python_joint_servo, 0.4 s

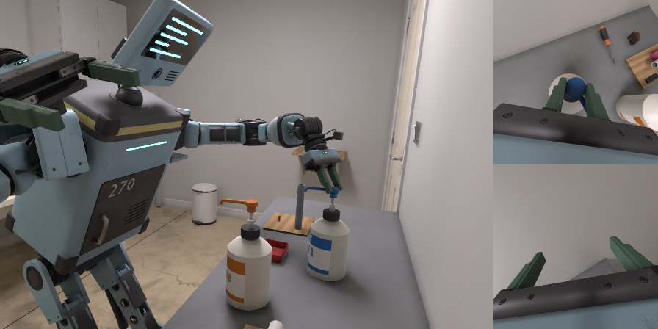R joints 35 73 41 132 64 -72 -125, 438 -448 1315, 99 0 -12, -5 -92 -39, 110. L joints 109 55 -76 96 -96 63 7, 624 260 1055, 51 -35 -79, -57 -82 0, 32. Torso joints 435. Base. Camera 753 -753 1329, -37 91 -21, 92 38 4
right.servo_j([0.619, 1.269, 0.721, 2.310, 1.121, -1.261, -2.185])
right.gripper.move(0.110)
left.servo_j([1.910, 0.960, -1.328, 1.682, -1.671, 1.096, 0.126])
left.gripper.move(0.032)
torso.move(0.435)
base.move(0.000, 0.000, 0.000)

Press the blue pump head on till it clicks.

right.servo_j([0.618, 1.267, 0.722, 2.311, 1.120, -1.262, -2.186])
left.servo_j([1.908, 0.962, -1.327, 1.684, -1.672, 1.096, 0.126])
left.gripper.move(0.054)
